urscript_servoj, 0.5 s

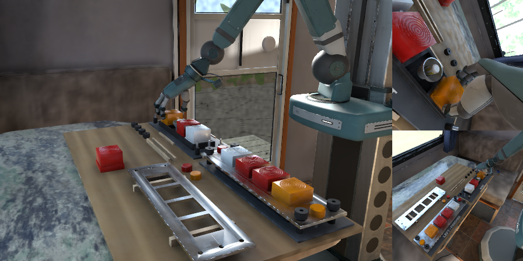R joints 24 18 127 -7 -33, 520 -211 380, 2 -36 -93, 100 3 1, 51, tips 16 13 124, 24 79 125, 7 79 125. Torso joints 488. Base. Camera 941 862 681, -41 -86 -30, -90 43 0
servoj([0.4200, 0.3161, 2.2090, -0.1207, -0.5700])
rq_move(120)
set_thumb([0.016, 0.013, 0.124])
set_index([0.024, 0.079, 0.125])
set_middle([0.007, 0.079, 0.125])
set_torso([0.488])
set_base([0.000, 0.000, 0.0000])

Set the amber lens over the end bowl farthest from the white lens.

rq_move(84)
set_thumb([0.015, 0.007, 0.124])
set_index([0.024, 0.087, 0.125])
set_middle([0.007, 0.086, 0.125])
set_base([0.000, 0.000, -0.0001])
